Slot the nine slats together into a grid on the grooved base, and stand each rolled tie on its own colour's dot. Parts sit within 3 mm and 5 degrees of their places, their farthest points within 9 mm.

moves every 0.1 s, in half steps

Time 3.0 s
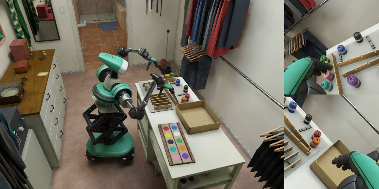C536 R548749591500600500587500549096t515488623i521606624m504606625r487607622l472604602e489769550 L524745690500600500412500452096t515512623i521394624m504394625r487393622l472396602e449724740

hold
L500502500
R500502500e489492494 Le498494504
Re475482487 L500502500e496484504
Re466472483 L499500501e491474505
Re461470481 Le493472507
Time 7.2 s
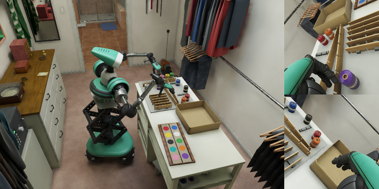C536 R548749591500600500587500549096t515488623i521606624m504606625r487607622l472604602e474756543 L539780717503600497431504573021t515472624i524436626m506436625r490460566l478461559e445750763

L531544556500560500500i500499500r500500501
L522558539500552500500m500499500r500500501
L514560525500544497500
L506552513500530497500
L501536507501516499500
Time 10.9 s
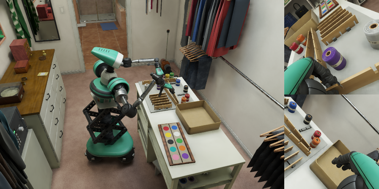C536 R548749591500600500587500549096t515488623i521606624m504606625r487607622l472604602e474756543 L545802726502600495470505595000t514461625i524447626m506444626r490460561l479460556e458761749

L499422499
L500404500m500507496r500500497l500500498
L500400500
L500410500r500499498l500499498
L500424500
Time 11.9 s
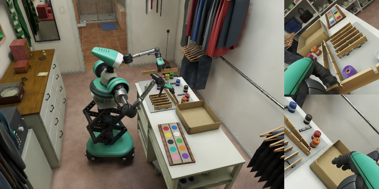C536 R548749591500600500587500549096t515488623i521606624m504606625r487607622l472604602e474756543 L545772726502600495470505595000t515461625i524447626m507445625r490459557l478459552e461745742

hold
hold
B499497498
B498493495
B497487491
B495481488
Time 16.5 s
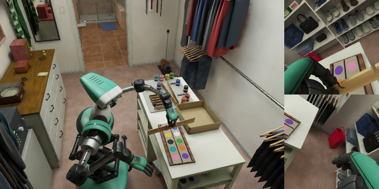C536 R497749412500600500600500499096t515488623i521606624m504606625r487607622l472604602e409756408 L551769517503600496447505585000t515461625i524448626m506444625r490457555l478458551e494742609

L483542475499434499500
L487548482500434500500
L489550485500434500500e500478479
L492552491500434500500e502480469
L493554493500434500500e505488458
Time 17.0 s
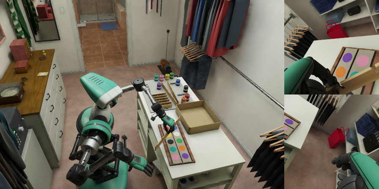C536 R497749412500600500600500499096t515488623i521606624m504606625r487607622l472604602e409756408 L549782513505600498409506541000t515461625i524447626m506444625r490457555l478458551e494737606

L495556494500432500500e507498451
L495562494500434500500e510510442
L499560496500440500500e509514441
L500560497500448500500e507518445
L499548499500464500500
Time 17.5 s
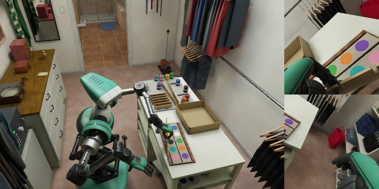C536 R497749412500600500600500499096t515488623i521606624m504606625r487607622l472604602e409756408 L548798512505600501401505490000t515461625i524447626m506444625r490457555l478458551e496739592

L497538500500480500500
L499518501
hold
L500500500
hold
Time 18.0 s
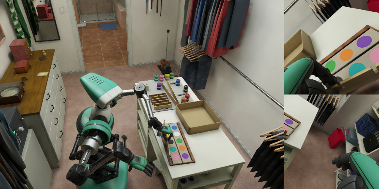C536 R497749412500600500600500499096t515488623i521606624m504606625r487607622l472604602e409756408 L548802512506600501401506485000t515461625i524447626m506444625r490457555l478458551e496742590

hold
L499492499501496499500
L497486500501492499500
L499486499501488499500
L499494499501486499500
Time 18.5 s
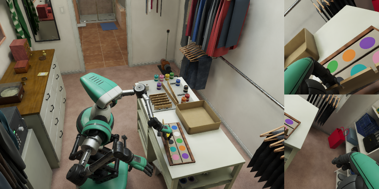C536 R497749412500600500600500499096t515488623i521606624m504606625r487607622l472604602e409756408 L548800512506600502402506479000t515461625i524447626m506444625r490457555l478458551e496741588

L500504497500486497500
L500512500501490499500
L500510500500494500500
L500502500500498500500
L500498500t505485495m499506497
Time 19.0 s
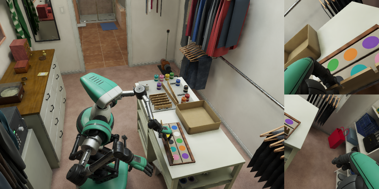C536 R497749412500600500600500499096t515488623i521606624m504606625r487607622l472604602e409756408 L548801511507600503404507473000t515461625i524447626m506444625r490457555l478458551e496742585

hold
L499500501
L499510501
L500520503501500499500
L500520503
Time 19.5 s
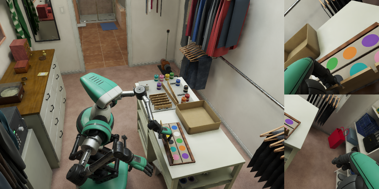C536 R497749412500600500600500499096t515488623i521606624m504606625r487607622l472604602e409756408 L548804512507600503404508473001t515462625i524447626m506445625r490457555l478458551e496743585

L500512500
L500508500
L499510499
L499512501
L499512501
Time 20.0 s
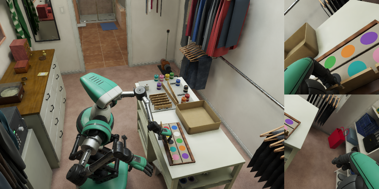C536 R497749412500600500600500499096t515488623i521606624m504606625r487607622l472604602e409756408 L548807512508600503404508473000t515462625i524448626m506445625r490457555l478458551e497745585

L501506501e499494496
L500502500e499494496
L499500501
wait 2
Lt505481493i497512495m500507497r500500501
Lt506470487i496518492m499512494l500501501
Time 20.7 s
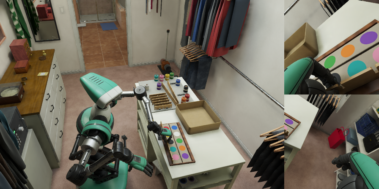C536 R497749412500600500600500499096t515488623i521606624m504606625r487607622l472604602e409756408 L548807512508600503404508473000t515461625i523448626m506445625r490457556l478458551e496744584

L499508501t507464482i495521490m499515492
L499516501i495522489
L499522501l501500500
L499522501r499500499
L499524501
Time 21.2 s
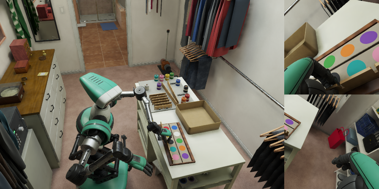C536 R496749412500600500600500499096t515488623i521606624m504606625r487607622l472604602e409756408 L548808512509600503404509473000t515461625i525448626m504445625r490457556l478459551e496745584

L499522501t505463480i494518491m501516491
L500510500
L501500501
L501498501
L500498500
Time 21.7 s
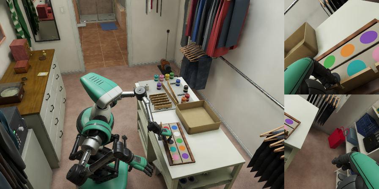C536 R497749412500600500600500499096t515488623i521606624m504606625r487607622l472604602e409756408 L548808512507600503404508473000t514461625i526448626m504445625r489457556l478459551e497745585

hold
hold
Lt504471487i495514494m501512494
Lt501490497i498505498m501504498
Lt500501500i500499500m499500500
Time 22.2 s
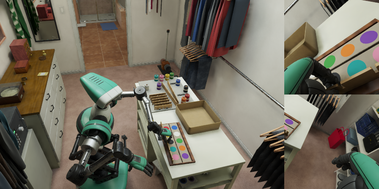C536 R497749412500600500600500499096t515488623i521606624m504606625r487607622l472604602e409756408 L548808512507600503404508473001t515462625i526448626m506444625r489457556l478459551e497745584

Li499499500m499499500
Lt500501500i500498500m499498500
Lt500501499i500498499m499498499
Lt500505499i501491500m499494499r500501501l500501501
Lt500510499i500490500m501490500r501503503l500501504
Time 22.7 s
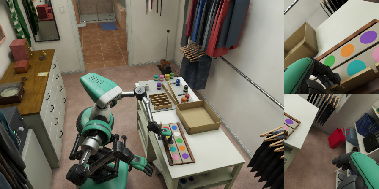C536 R497749412500600500600500499096t515488623i521606624m504606625r487607622l472604602e409756408 L548808512508600503404508473011t514466624i526441626m504439625r490458557l478459552e497745584

Lt501507500i499492500m502493501r500502506l500501503
Li498497500m502498501l501501506
Li498499500r500500503l501501504
Lt500499500r500500502l501501504
L500496500r500500502
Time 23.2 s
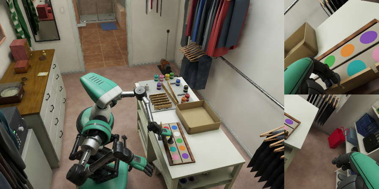C536 R497749412500600500600500499096t515488623i521606624m504606625r487607622l472604602e409756408 L548807512508600503404508473021t515471624i524436626m506435626r490460563l479461559e497745584

L500482500r500500502
L500462503r500500502
L502438511r500500502e495468512
L504418526501500501500e492454524
L508416551
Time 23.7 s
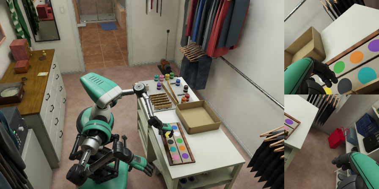C536 R497749412500600500600500499096t515488623i521606624m504606625r487607622l472604602e409756408 L549793515507600504404508473020t515471624i524436626m506435626r490460566l479461560e495739587

L514430576504502502500
L519448596
L521464605
L520478609503502503500e481488587
L521486610504502502500e474492585
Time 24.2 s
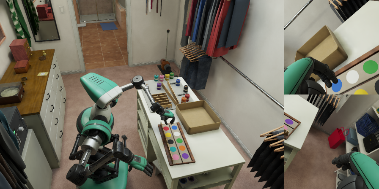C536 R497749412500600500600500499096t515488623i521606624m504606625r487607622l472604602e409756408 L553783541506600506404507475020t515471624i524436626m506435626r490460566l479461560e492733608

L521492610504502502500e473500583
L522498612504502502500e472508579
L522500612504502502500e468510572
L521500610504500502500e465510569
L521500610504500502500e464514565
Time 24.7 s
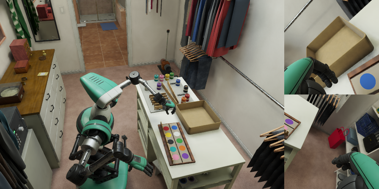C536 R497749412500600500600500499096t515488623i521606624m504606625r487607622l472604602e409756408 L559782570505599509403507476020t515471624i524436626m506435626r490460566l479461560e484735628

L519500612504502502500e460510560
L521500610504502502500
L521498610504502502500
L521500610504502502500
L522500612504502502500
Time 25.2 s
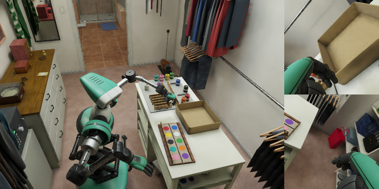C536 R497749412500600500600500499096t515488623i521606624m504606625r487607622l472604602e409756408 L564782599504599513403506478020t515471624i524436626m506435626r490460566l479461560e474739642

L522500612504502502500e467514535
L521500610506502500500e470508530
L521498610e472508525
L521498610503502500500e478510520
L521500610503502500500e482510516
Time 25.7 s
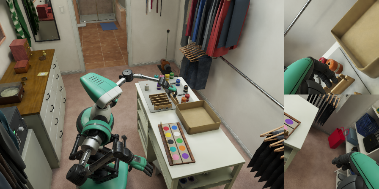C536 R497749412500600500600500499096t515488623i521606624m504606625r487607622l472604602e409756408 L570782628503599516402506481020t515471624i524436626m506435626r490460566l479461560e467742649

L521500610506502500500
L521502610
L522502612503502500500
L521504610503502500500
L521508610506502500500
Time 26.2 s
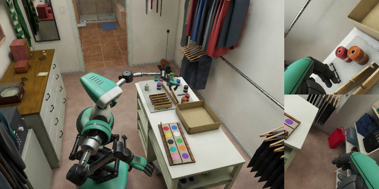C536 R497749412500600500600500499096t515488623i521606624m504606625r487607622l472604602e409756408 L575783656502598519402505482020t515471624i524436626m506435626r490460566l479461560e466745651

L520518609e523506487
L520526603e527510482
L516538587503500500500e528516477
L513550566504502499500
L509546537
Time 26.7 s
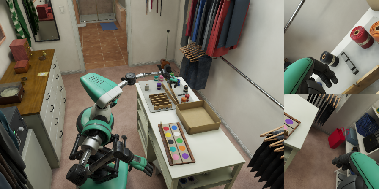C536 R497749412500600500600500499096t515488623i521606624m504606625r487607622l472604602e409756408 L580792679502598521401506484020t515471624i524436626m506435626r490460566l479461560e472748646

L503538516
L500518503
L499506499
hold
hold
L501506501500498500500
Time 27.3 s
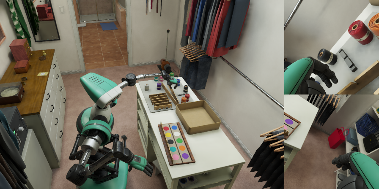C536 R497749412500600500600500499096t515488623i521606624m504606625r487607622l472604602e409756408 L580796680502598521402506484020t515471624i524436626m506435626r490460566l479461560e473751646

L503516503
L501526501500498503500
L501530501
L501532499
L500530500
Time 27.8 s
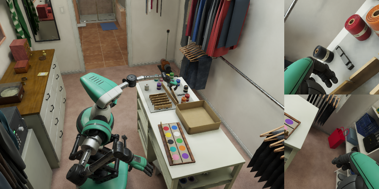C536 R497749412500600500600500499096t515488623i521606624m504606625r487607622l472604602e409756408 L580803680501598521402505482020t515471624i524436626m506435626r490460566l479461560e475753644

L499524499
L499514501
hold
hold
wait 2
Lt500497500i500504500m500503500
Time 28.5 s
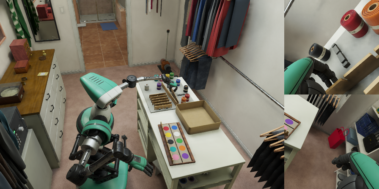C536 R497749412500600500600500499096t515488623i521606624m504606625r487607622l472604602e409756408 L580806680501598521402505482020t515471624i524436626m506435626r490460566l479461560e475755644

L500500500t500495500i500506500m500506500
Li500506500
Lt500496500i500506500m500506500
Lt500496500i500506500m500506500
Lt500496500i500506500m500506500
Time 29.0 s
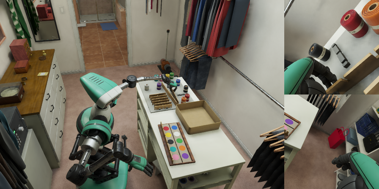C536 R497749412500600500600500499096t515488623i521606624m504606625r487607622l472604602e409756408 L580806680501598521402505482006t515465624i524444626m506444626r490460566l479461560e475755644

Lt500496500i500506499m500506499
Lt500497499i499503499m500502499
Lt501491497i498504498m500503498r500499498l500500499
Lt501486495i498506498m500505497r500500497l501500497
L500496500t502485494i498507497m500506496r500500497
